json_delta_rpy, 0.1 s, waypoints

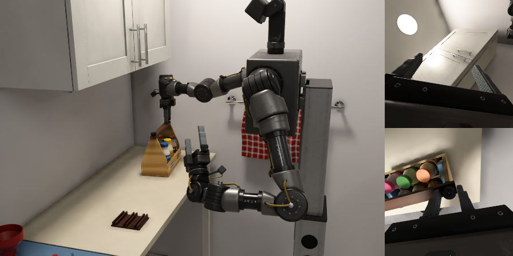R 658 -492 230, 0 -1 -100, 1 -100 1, 36. L 303 240 378, 26 -59 77, 56 -55 -62, 110. Base. Camera -85 1626 824, 26 -92 -28, -96 -27 -1

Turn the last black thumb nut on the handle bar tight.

{"right": {"position": {"x": 0.4, "y": -0.6, "z": -0.4}, "rotation": {"roll": 0.3, "pitch": 0.1, "yaw": 50.3}}, "left": {"position": {"x": -0.3, "y": 0.2, "z": 0.1}, "rotation": {"roll": -0.1, "pitch": 0.2, "yaw": -0.1}}, "base": {"forward": -0.4, "left": 0.0, "turn_left": 0.0}}
